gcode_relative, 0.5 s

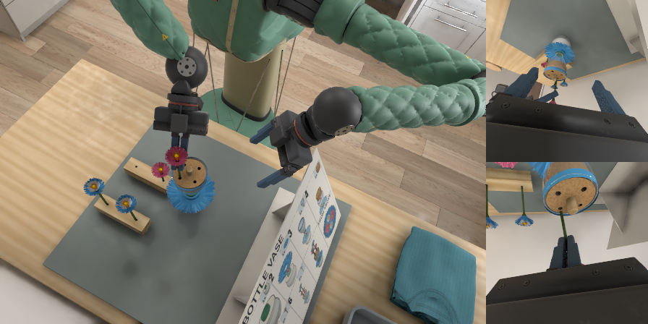R 716 276 1107, 68 36 -64, -47 88 0, 4. L 613 422 1128, 38 -43 -82, 76 65 0, 100. Base. Camera 976 545 1807, -44 -20 -88, -55 83 9

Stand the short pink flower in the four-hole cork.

T1 G91 G1 X0.1 Y0.3 Z-9.4 A0.9 B-0.6 C0.0 S0.0
T2 G91 G1 X0.2 Y-0.4 Z0.0
